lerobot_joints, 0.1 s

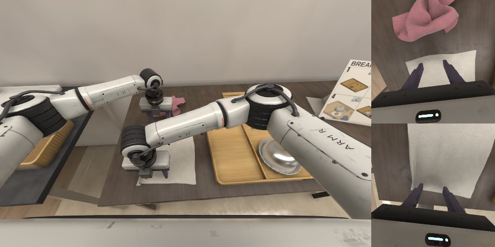R joints 80 -8 -102 95 -101 81 104, 288 115 857, 0 0 -100, 3 -100 0, 66. L joints 75 23 -85 75 -103 85 54, 531 122 860, 0 0 -100, 3 -100 0, 66. Torso joints 400. Base. Head 0 52. Camera 145 0 1362, 62 0 -78, 0 -100 0
{"right_j1.pos": 79.9, "right_j2.pos": -8.4, "right_j3.pos": -101.6, "right_j4.pos": 95.3, "right_j5.pos": -101.1, "right_j6.pos": 80.8, "right_j7.pos": 104.0, "right_grip.pos": 52, "left_j1.pos": 74.7, "left_j2.pos": 23.2, "left_j3.pos": -85.2, "left_j4.pos": 75.2, "left_j5.pos": -103.3, "left_j6.pos": 85.4, "left_j7.pos": 54.0, "left_grip.pos": 52, "t1.pos": 399.5, "forward.pos": 0.0, "left.pos": 0.0, "turn_left.pos": 0.0, "pan.pos": 0.0, "tilt.pos": 51.7}

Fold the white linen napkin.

{"right_j1.pos": 78.8, "right_j2.pos": -8.6, "right_j3.pos": -102.8, "right_j4.pos": 94.4, "right_j5.pos": -102.1, "right_j6.pos": 79.9, "right_j7.pos": 103.6, "right_grip.pos": 52, "left_j1.pos": 73.5, "left_j2.pos": 22.6, "left_j3.pos": -85.7, "left_j4.pos": 74.3, "left_j5.pos": -104.2, "left_j6.pos": 83.9, "left_j7.pos": 53.8, "left_grip.pos": 52, "t1.pos": 399.5, "forward.pos": -0.1, "left.pos": 0.0, "turn_left.pos": 0.0, "pan.pos": 0.2, "tilt.pos": 51.6}
